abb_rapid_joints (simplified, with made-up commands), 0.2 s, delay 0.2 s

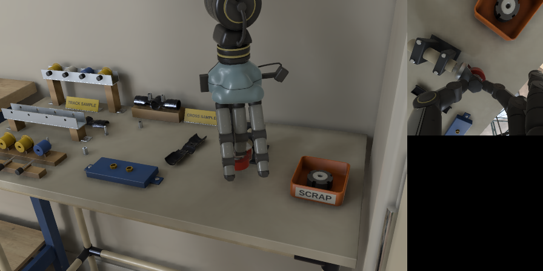R joints -21 37 -27 107 24 42 99, 699 0 89, 0 -1 -100, -47 -88 0, 24, tips 0 -25 175, 30 108 170, 0 22 178, -30 100 175. Torso joints 514. Camera 272 -558 500, 46 74 -49, 83 -56 -6
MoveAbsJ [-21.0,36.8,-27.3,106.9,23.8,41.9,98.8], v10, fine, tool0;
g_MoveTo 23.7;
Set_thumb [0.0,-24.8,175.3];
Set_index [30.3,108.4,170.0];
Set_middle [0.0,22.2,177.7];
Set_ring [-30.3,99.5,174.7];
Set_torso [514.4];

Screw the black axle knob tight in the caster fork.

MoveAbsJ [-20.9,36.8,-27.2,106.9,23.9,41.8,98.7], v10, fine, tool0;
g_MoveTo 30.9;
Set_thumb [0.0,-29.1,174.7];
Set_index [30.3,108.6,170.2];
Set_middle [0.0,26.6,177.5];
Set_ring [-30.3,99.2,174.9];
